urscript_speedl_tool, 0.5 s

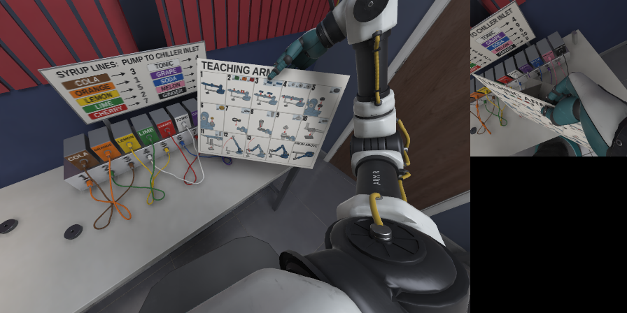R 104 191 461, -71 62 -33, -3 44 90, 0, tips 15 39 124, 19 51 125, 5 51 126, -12 51 120, -28 48 108. Base. Head -25 48. Camera 600, 1 76 64, 100 -1 0

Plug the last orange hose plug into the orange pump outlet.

speedl(in_tool([0.000, 0.002, 0.000, 0.00, 0.00, 0.00]), a=5)
rq_move(255)
set_thumb([0.000, 0.000, 0.000])
set_index([0.000, 0.000, 0.000])
set_middle([0.000, 0.000, 0.000])
set_ring([0.000, 0.000, 0.000])
set_little([0.000, 0.000, 0.000])
set_base([-0.007, 0.001, 0.038])
set_head([0.00, 0.00])
